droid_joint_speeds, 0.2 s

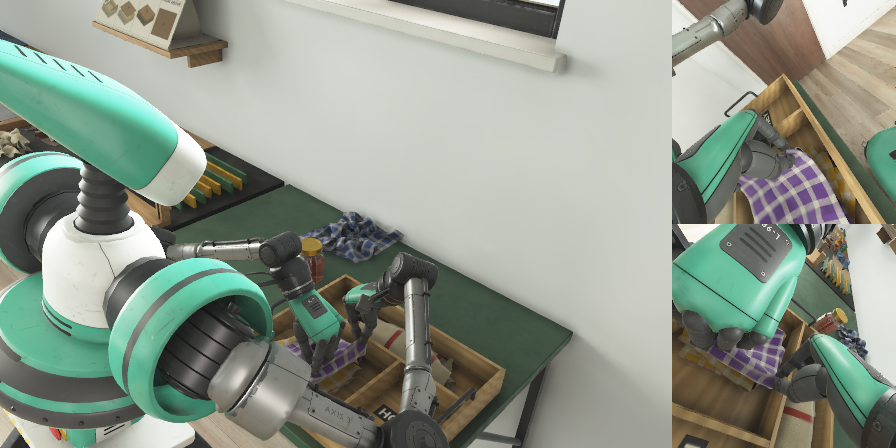R joints 48 46 -42 105 85 -79 -46, 454 -128 89, 1 -4 -100, 4 100 -4, 0, tips 16 37 125, 18 51 125, 6 45 63, -10 43 56, -22 42 51. L joints 50 17 -62 113 58 -75 -13, 332 -125 90, 0 -3 -100, 0 100 -3, 0, tips 16 -38 125, 18 -52 126, 6 -45 63, -10 -43 56, -22 -42 51. Torso joints 238. Base. Camera -250 -698 888, 63 58 -52, 70 -71 5

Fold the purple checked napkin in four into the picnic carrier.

[-0.02, 0.07, -0.04, 0.00, -0.09, -0.02, -0.04, 1.00, 0.000, 0.000, 0.000, 0.000, 0.000, 0.000, 0.000, 0.000, 0.000, 0.000, 0.000, 0.000, 0.000, 0.000, 0.000, -0.13, -0.02, -0.03, -0.07, -0.06, 0.25, -0.10, 1.00, 0.000, 0.000, 0.000, 0.000, 0.000, 0.000, 0.000, 0.000, 0.000, 0.000, 0.000, 0.000, 0.000, 0.000, 0.000, 0.000, 0.000, 0.000, 0.00]
